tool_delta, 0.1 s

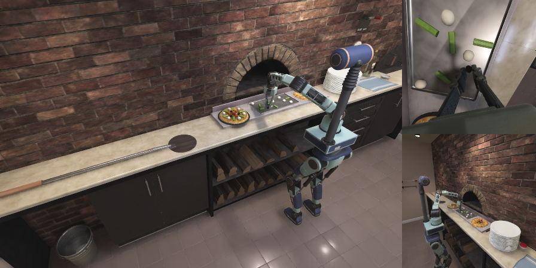R 542 1001 1709, 1 100 1, 80 0 -60, 18. Base. Camera 1030, -3 60 80, 100 5 0

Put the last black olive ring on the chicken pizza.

R500500500500500500498 B500500500
